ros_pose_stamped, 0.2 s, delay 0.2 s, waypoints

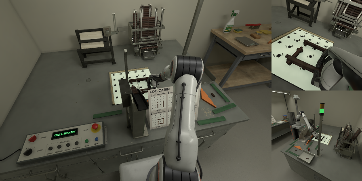R 737 -133 840, -11 28 -95, 99 1 -11, 1, tips 25 50 154, 26 81 157, 9 64 89, -14 60 79, -31 59 72. Base. Head -12 47. Camera 20 139 1642, 67 -14 -73, -21 -98 0
pose: {position: {x: 0.7375, y: -0.1330, z: 0.8397}, orientation: {x: -0.703, y: -0.695, z: -0.060, w: 0.139}}
gripper: {position: 0.0014}
thumb: {thumb_x: 0.0249, thumb_y: 0.0498, thumb_z: 0.1537}
index: {index_x: 0.0257, index_y: 0.0812, index_z: 0.1565}
middle: {middle_x: 0.0091, middle_y: 0.0638, middle_z: 0.0895}
ring: {ring_x: -0.0139, ring_y: 0.0600, ring_z: 0.0795}
little: {little_x: -0.0311, little_y: 0.0594, little_z: 0.0719}
base: {forward: 0.0000, left: 0.0000, turn_left: 0.000}
head: {pan: -0.208, tilt: 0.821}

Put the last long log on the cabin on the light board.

pose: {position: {x: 0.7374, y: -0.1327, z: 0.8273}, orientation: {x: -0.701, y: -0.696, z: -0.065, w: 0.138}}
gripper: {position: 0.0000}
thumb: {thumb_x: 0.0256, thumb_y: 0.0554, thumb_z: 0.1513}
index: {index_x: 0.0268, index_y: 0.0746, index_z: 0.1535}
middle: {middle_x: 0.0091, middle_y: 0.0633, middle_z: 0.0896}
ring: {ring_x: -0.0144, ring_y: 0.0596, ring_z: 0.0795}
little: {little_x: -0.0305, little_y: 0.0594, little_z: 0.0718}
base: {forward: 0.0000, left: 0.0005, turn_left: 0.000}
head: {pan: -0.205, tilt: 0.819}
